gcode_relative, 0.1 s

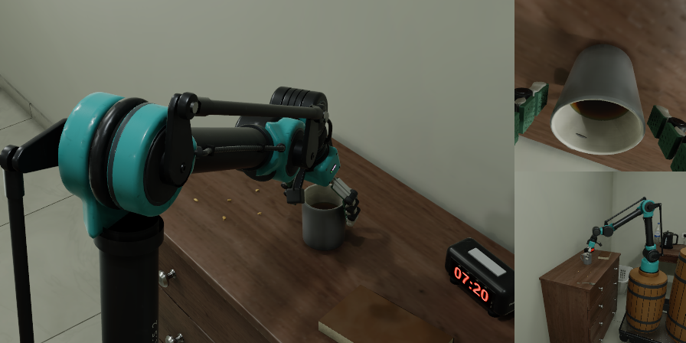R 753 230 71, 30 10 -95, -33 95 0, 102. Camera -15 -638 988, 48 66 -58, 80 -60 -3

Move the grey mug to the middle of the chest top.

G91 G1 X-3.7 Y-0.9 Z14.1
